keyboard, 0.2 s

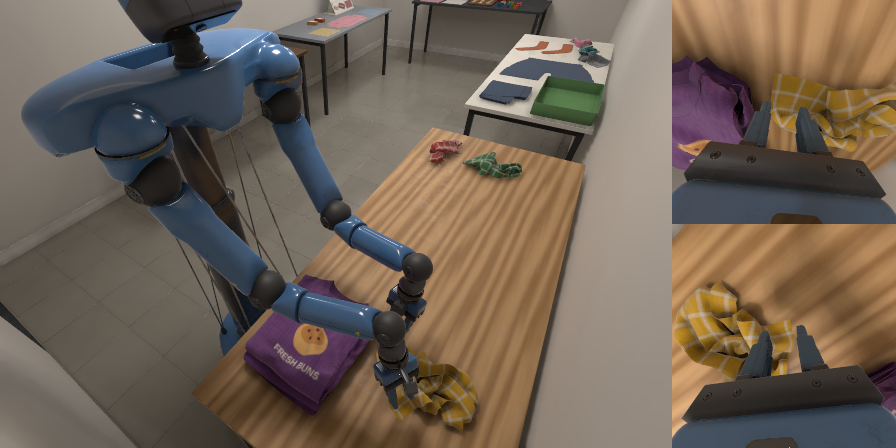R 128 900 325, 16 94 -30, -88 0 -47, 36. L 149 900 523, -15 98 -15, 72 0 -70, 37. Base. Camera 1798, -3 68 73, 100 4 0

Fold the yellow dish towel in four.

R> d1 f2 w1 L> f3 s1
